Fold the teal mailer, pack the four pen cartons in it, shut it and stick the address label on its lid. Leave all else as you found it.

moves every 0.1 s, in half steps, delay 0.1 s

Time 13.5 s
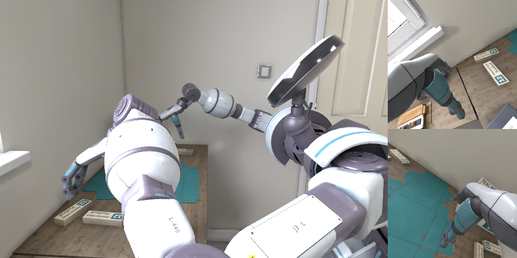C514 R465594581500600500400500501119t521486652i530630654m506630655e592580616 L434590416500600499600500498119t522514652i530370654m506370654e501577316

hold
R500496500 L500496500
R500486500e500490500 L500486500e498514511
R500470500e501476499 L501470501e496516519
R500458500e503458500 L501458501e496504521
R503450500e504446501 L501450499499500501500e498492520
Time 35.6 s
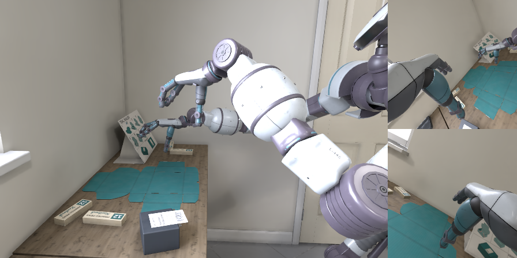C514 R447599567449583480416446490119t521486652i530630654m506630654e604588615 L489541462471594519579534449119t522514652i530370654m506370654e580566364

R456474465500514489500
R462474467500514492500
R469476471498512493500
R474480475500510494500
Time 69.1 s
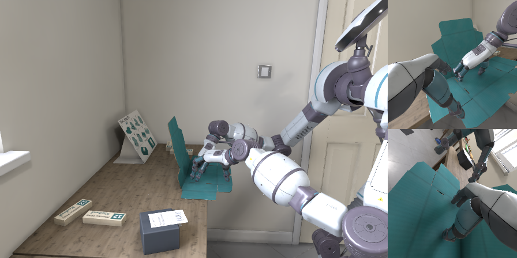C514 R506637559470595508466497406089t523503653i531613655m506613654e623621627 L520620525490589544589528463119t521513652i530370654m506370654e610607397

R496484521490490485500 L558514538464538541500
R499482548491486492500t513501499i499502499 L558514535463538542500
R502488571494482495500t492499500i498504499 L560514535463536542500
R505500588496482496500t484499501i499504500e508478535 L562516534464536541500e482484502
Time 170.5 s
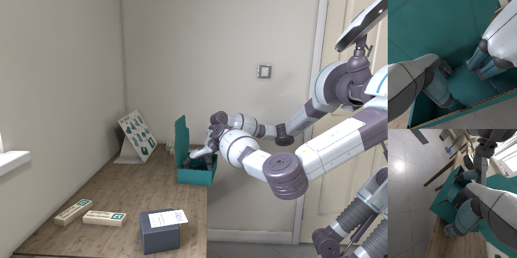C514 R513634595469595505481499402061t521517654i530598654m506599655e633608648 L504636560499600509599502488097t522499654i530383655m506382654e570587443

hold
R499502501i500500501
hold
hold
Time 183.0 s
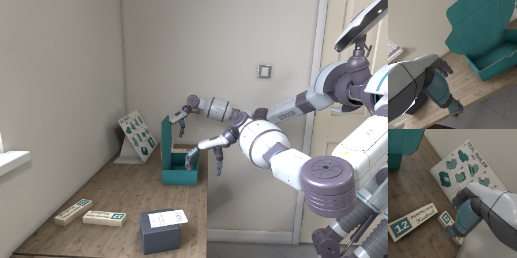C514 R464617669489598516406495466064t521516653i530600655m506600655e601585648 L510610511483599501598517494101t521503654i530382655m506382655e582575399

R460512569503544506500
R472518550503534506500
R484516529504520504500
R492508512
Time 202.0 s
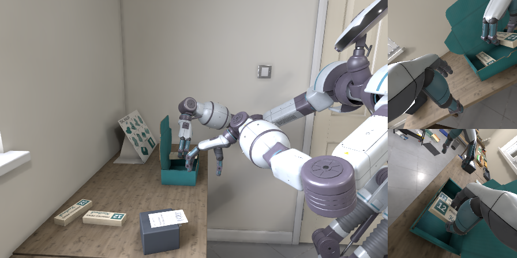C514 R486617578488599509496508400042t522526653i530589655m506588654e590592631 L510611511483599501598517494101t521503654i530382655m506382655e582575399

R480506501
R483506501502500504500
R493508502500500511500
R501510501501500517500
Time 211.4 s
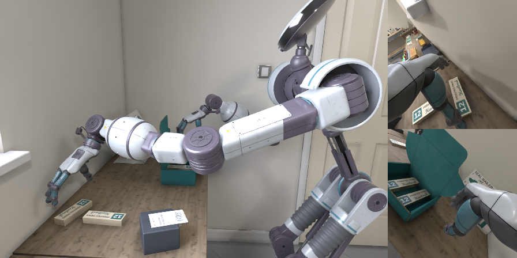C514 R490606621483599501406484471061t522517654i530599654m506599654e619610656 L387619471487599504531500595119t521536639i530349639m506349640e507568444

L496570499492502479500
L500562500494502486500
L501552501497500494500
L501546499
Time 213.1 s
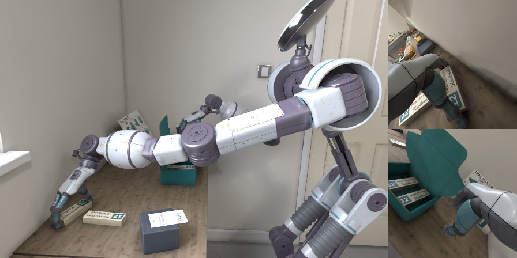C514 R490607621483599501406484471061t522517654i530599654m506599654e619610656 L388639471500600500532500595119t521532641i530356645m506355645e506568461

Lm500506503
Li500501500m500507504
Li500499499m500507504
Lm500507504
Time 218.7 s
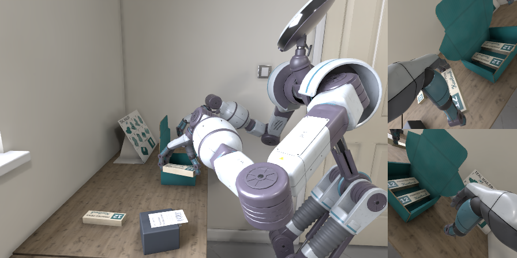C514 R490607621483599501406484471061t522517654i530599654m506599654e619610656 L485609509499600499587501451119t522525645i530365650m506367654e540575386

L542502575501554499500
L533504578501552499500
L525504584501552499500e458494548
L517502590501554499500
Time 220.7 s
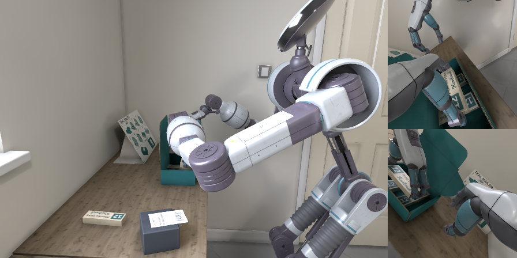C514 R490607621483599501406484471061t522517654i530599654m506599654e619610656 L488624567500600500494500400119t521526644i530365650m506367654e514578433

L500552500
L501538501
L501516501
hold
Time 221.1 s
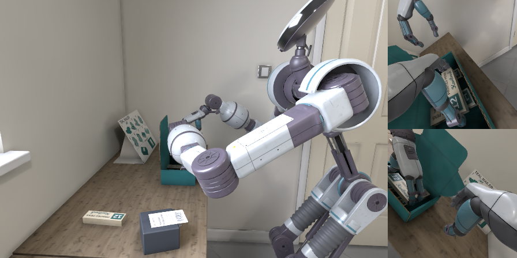C514 R490607621483599501406484471061t522517654i530599654m506599654e619610656 L489631567500600500494500400119t521526644i530365650m506367654e516582433

hold
hold
L500504500t498498501i500504501m500505501
Lt500499500i500501500m500502500
Lt500500499i500499500m500499500
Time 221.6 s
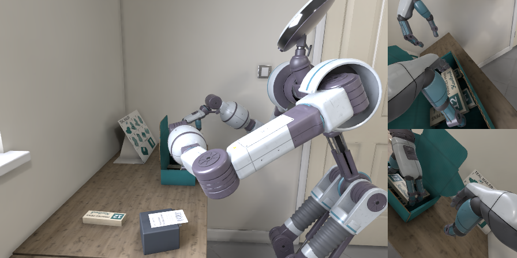C514 R490607621483599501406484471061t522517654i530599654m506599654e619610656 L489631567500600501494501400119t521526644i530365650m506367654e516582433

Lt500501499i500499500
Lt499502499m500500499
Lt500502499i500500499m500500499
L500500500t499504498i500498498m500498498
Lt500507496i500491493m500492494
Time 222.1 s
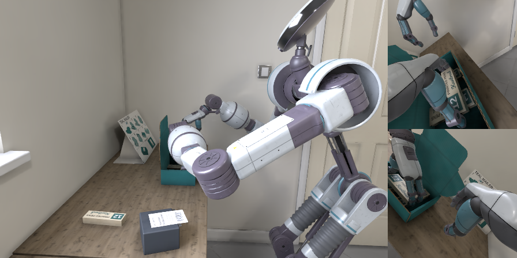C514 R490607621483599501406484471061t522517654i530599654m506599654e619610656 L489632567500600501494501400119t521529642i530363649m506365652e516582433

Lt500509491i500488490m500491491
Lt502506494i500491493m500487490
Lt501502498m500491494
hold
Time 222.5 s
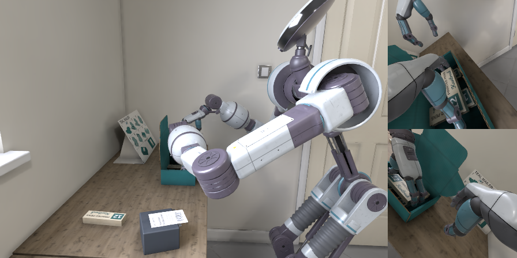C514 R490607621483599501406484471061t522517654i530599654m506599654e619610656 L489632567500600500494500400119t521538635i530351640m506353642e516582433

Lt500499503
Lt500498503
hold
hold
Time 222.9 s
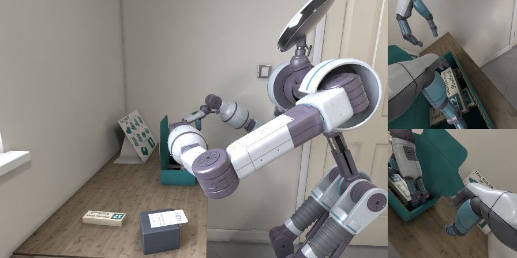C514 R490607621483599501406484471061t522517654i530599654m506599654e619610656 L489632567500600500494500400119t521537638i530351640m506350641e516582433

Lt500498501
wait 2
L500476500t500501499i500498499m500499499e493482499
L499450499t500502499e486470498
L498420496m500499499e480458495
L500418486e485460486
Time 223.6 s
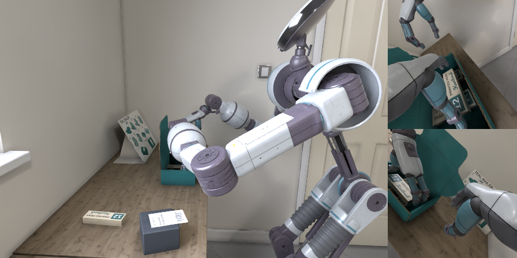C514 R490606621483599501406484471061t522517654i530599654m506599654e619610656 L488627567499600500494500400119t521535639i530350639m506349641e515579433

L497430448500492500500
L497458407497486500500
L501480377497480500500
L503486374499476501500e547486383
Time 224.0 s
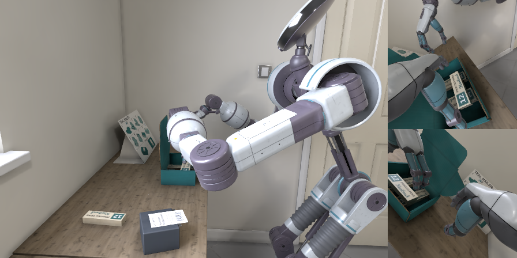C514 R490607621483599501406484471061t522517654i530599654m506599654e620610656 L488614557499600500499500400119t522536639i530349639m506349640e515572424

L505492375499472501500e556484382
L505496375496472502500
L499496376496470502500
L492500374496468502500
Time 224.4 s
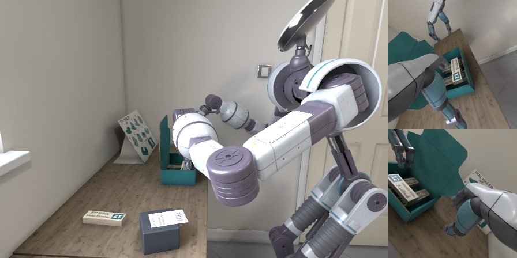C514 R490607621483599501406484471061t522517654i530599654m506599654e620610656 L489611529497600498520499402119t522536639i530349639m506349640e530569395

L481502377496464502500
L471504379494460503500e568476419
L454504385496458504500e560476433
L442506393496456504500e551480446
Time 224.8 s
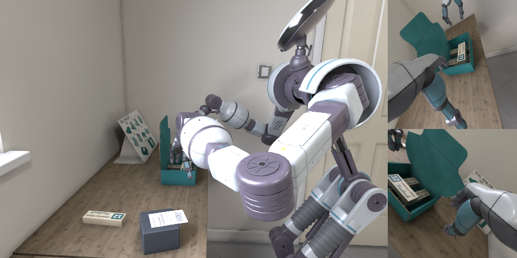C514 R490607621483599501406484471061t522517654i530599654m506599654e620610656 L486612507497600495541497409119t522536639i530349639m506349640e541567381

L426510403496454504500
L412508412495454506500
L401508424495456506500
L396510432494456503500
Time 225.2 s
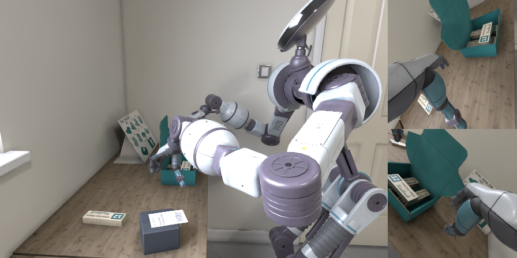C514 R490607621483599501406484471061t522517654i530599654m506599654e619610656 L472613486495600492568497427119t521536639i530349639m506349640e549564373

L391510441496458504500e477504522
L385510447495458506500e467502529
L383510453495460506500e460504537
L383512458495460506500e455510545
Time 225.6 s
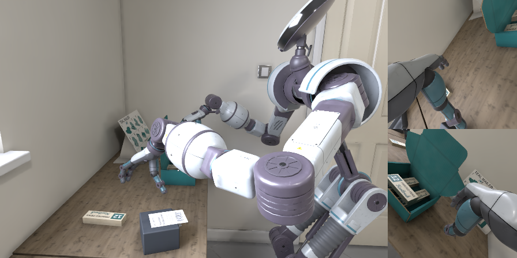C514 R490606621483599501406484471061t522517654i530599654m506599654e619610656 L450614473497599488587497450119t521536639i530349639m506349640e545564376

L384514460495460506500e453512550
L391516464496462507500e455512551
L416522473495468506500e463512545
L444524483496474504500
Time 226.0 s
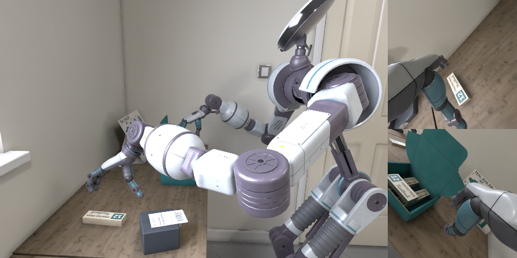C514 R490607621483599501406484471061t522517654i530599654m506599654e619610656 L428617464498599485597498476119t521536639i530349639m506349640e536566385

L473518494
L492508500497494503500
L500500503
hold
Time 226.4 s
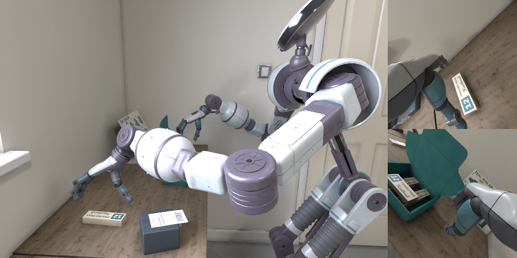C514 R490607621483599501406484471061t522517654i530599654m506599654e619610656 L420621461499599483599499488119t521536639i530349639m506349640e533568390

hold
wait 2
L497500503
hold
hold
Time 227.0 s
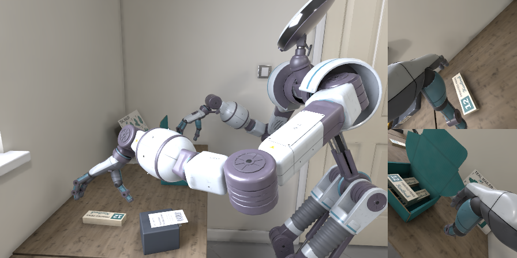C514 R490607621483599501406484471061t522517654i530599654m506599654e619610656 L420621461498598482599500488119t521536639i530349639m506349640e533568390

hold
L500520500
L500542500
L500558500
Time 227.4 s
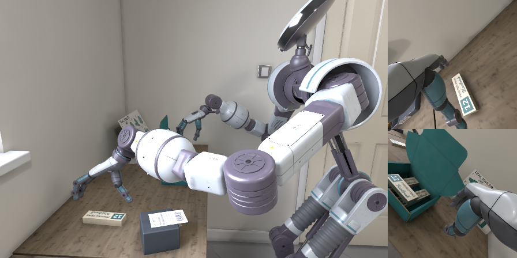C514 R490607621483599501406484471061t522517654i530599654m506599654e619610656 L420623462498598482599500488119t521536639i530349639m506349640e533569391

L500556500
L500552500e504518504
L500544500e504514504
L500538500e504512504
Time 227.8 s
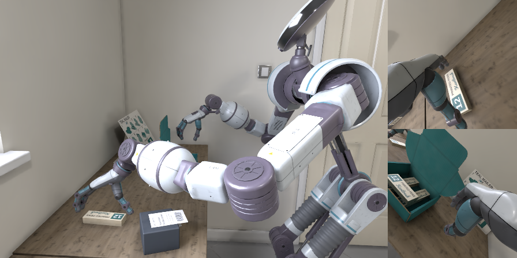C514 R490607621483599501406484471061t522517654i530599654m506599654e619610656 L420635462498598482599500488119t521536639i530349639m506349640e534574392

L501532501e504512504
L500522500
L500508500
hold
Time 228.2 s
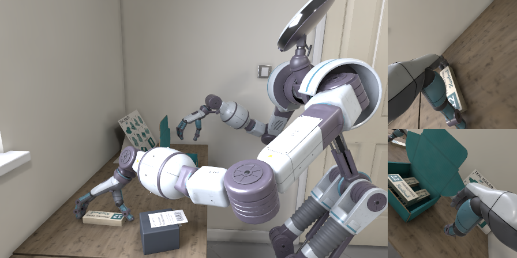C514 R490607621483599501406484471061t522517654i530599654m506599654e619610656 L420639462498598482599500488119t521536639i530349639m506349640e534576393

hold
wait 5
Lt500496502i500504503m500503503
Lt500494503i500505504m500505504
Li500505504m500505504
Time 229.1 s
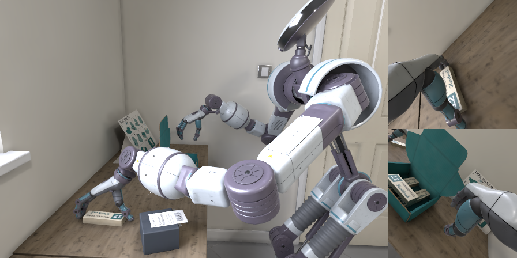C514 R490607621483599501406484471061t522517654i530599654m506599654e619610656 L420639462498598482599500488119t522535639i530350639m506349641e534576393

Lt500498501i500505504m500505504
Lt500505498i500505504m500505504
L499500499t500506497i500505504m500505504
Li500506504m500505504
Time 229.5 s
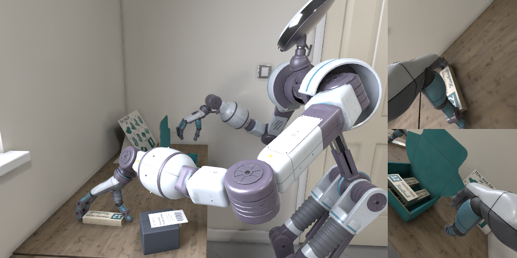C514 R490607621483599501406484471061t522517654i530599654m506599654e619610656 L420639462498598482599500488119t522531642i530356645m506356646e534576393

Li500500499m500506504
Lm500506503
Li500498498m500507503
Lm500507504
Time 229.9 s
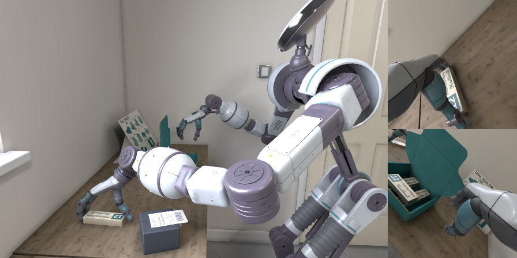C514 R490607621483599501406484471061t522517654i530599654m506599654e619610656 L420639462497598482599500488119t522536639i530358646m506360650e534576393

Li500499500m500507503
Lm500508503
Lm500509503
Lm500509502
hold
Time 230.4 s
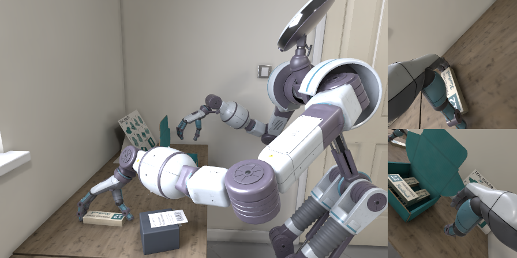C514 R490607621483599501406484471061t522517654i530599654m506599654e619610656 L419638462496598483599501488119t522536639i530356645m505364653e535576393

Lt500499501i500502501m501504501
Lt500496502i500504502m501504501
Lt500493503i500505502m501506501
Lt500494503i500505502
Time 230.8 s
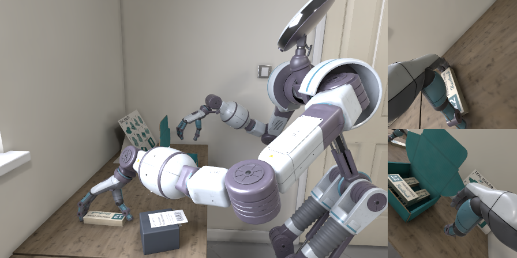C514 R490607621483599501406484471061t522517654i530599654m506599654e619610656 L420638462496598482599502488119t522534641i530359646m505365653e535576393

Lt500495503i500504502m500508502
Lt500496502i500504502m500509502
Lt500496501i500503502
Li500504502m501510502
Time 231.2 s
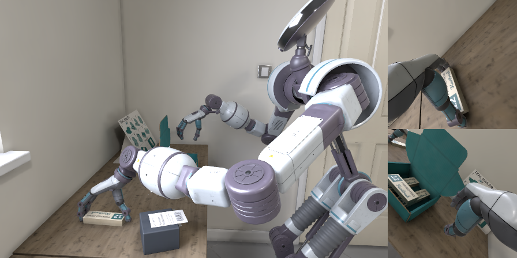C514 R490607621483599501406484471061t522517654i530599654m506599654e619610656 L420638462496598483599502488119t522527644i530363649m505365653e535576393

Lt499497501
hold
hold
L503506500t498499500
hold
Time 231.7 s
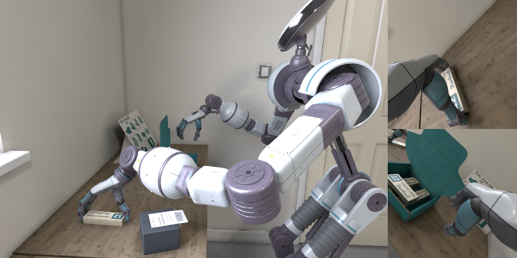C514 R490607621483599501406484471061t522517654i530599654m506599654e619610656 L420638462496598483599502488119t522525645i530363649m505366653e535576393

hold
hold
L501484499
L506460500
L519438509500502497500t499500500m501510502
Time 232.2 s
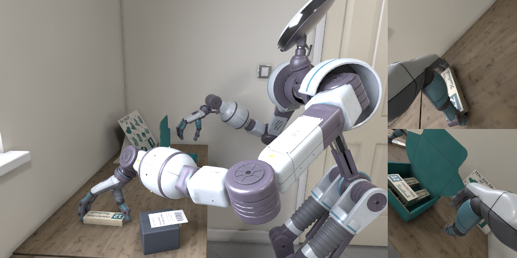C514 R490607621483599501406484471061t522517654i530599654m506599654e619610656 L420637461497598482599501488119t522526644i530364649m506367654e535575392

L542434520501508499500
L573448533501518499500e522478463
L597464542500528500500e531480455
L612478550499532499500e535486456
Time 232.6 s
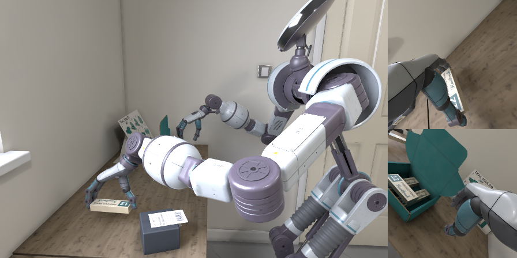C514 R490607621483599501406484471061t522517654i530599654m506599654e619610656 L428626465496599483598501483119t523527644i530365649m506367654e537571388

L615482553500534497500e536492462
L614482557501534499500e533494468
L612484559501536499500e529494472
L609484562500536497500e521494478
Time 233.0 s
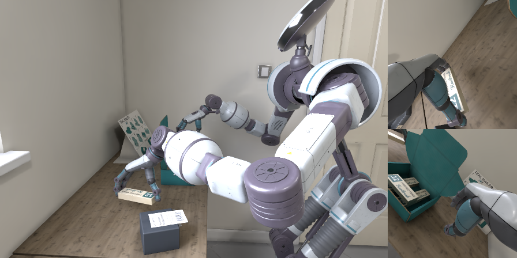C514 R490607621483599501406484471061t522517654i530599654m506599654e619610656 L450622476492598484592501461119t523527644i530365649m506367654e544569380

L607484568500538497500e512494487
L600484575500540497500e501496496
L593482582501542499500e492496506
L585480591503544497500
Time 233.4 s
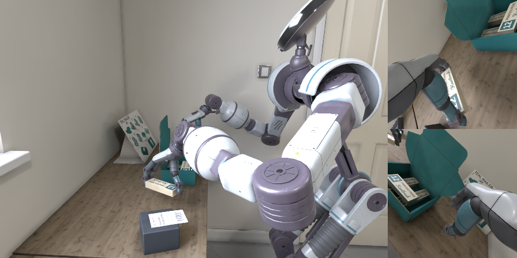C514 R490606621483599501406484471061t522517654i530599654m506599654e619610656 L471618489488598486579501438119t523527644i530365649m506367654e547568377

L574478600501544499500
L560478609500544497500
L545478616500544497500e434500564
L525478620501544499500e427496577
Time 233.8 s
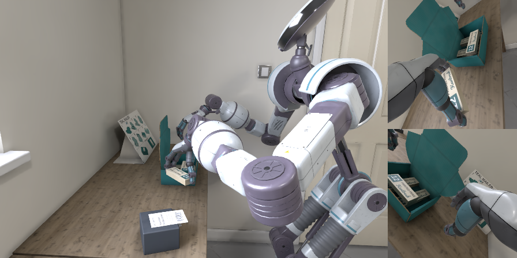C514 R490607621483599501406484471061t522517654i530599654m506599654e619610656 L487614511485598490553500415119t523527644i530365649m506367654e537569386

L511482623501542499500e425496586
L494484623501540499500e425496597
L482488624501536499500e428494603
L470492620503534500500e435494604
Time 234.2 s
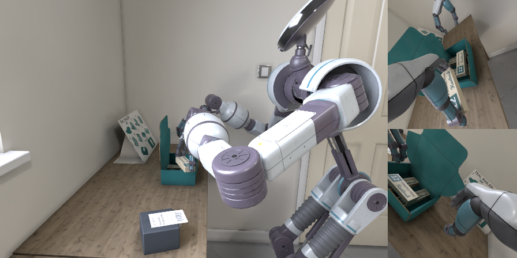C514 R490607621483599501406484471061t522517654i530599654m506599654e619610656 L488611533483598494530499405119t523527644i530365649m506367654e525568400

L464498617501534501500e442494605
L457508610501532501500e451498605
L455518600501528501500e462500599
L464532573503522500500
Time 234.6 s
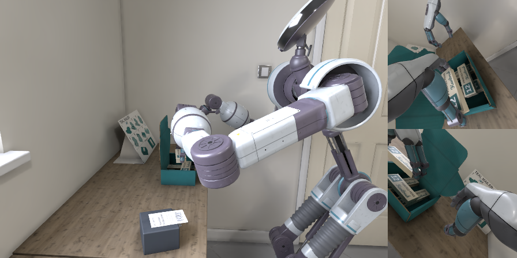C514 R490607621483599501406484471061t522517654i530599654m506599654e619610656 L482610557483598498507499400119t523527644i530365649m506367654e513567421

L476534546501516501500
L489526517
L496508504501502501500
hold
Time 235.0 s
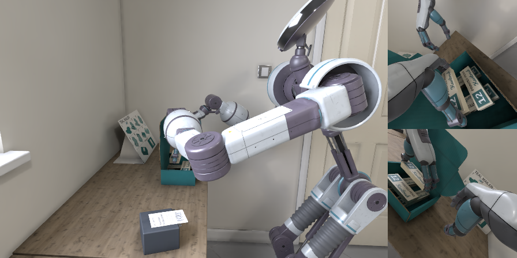C514 R490607621483599501406484471061t522517654i530599654m506599654e619610656 L476617568483598500494499400119t523527644i530365649m506367654e510569433

hold
hold
L497522500
L496542499
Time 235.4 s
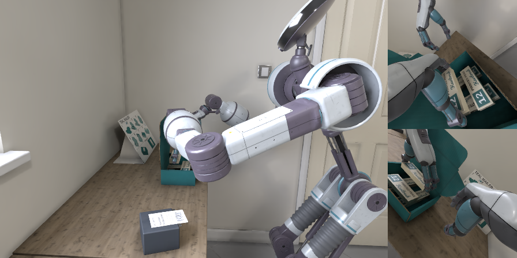C514 R490607621483599501406484471061t522517654i530599654m506599654e619610656 L476616568482598501495500400119t523527644i530365649m506367654e510569433

L499560499
L499558499
L500552500
L500536500
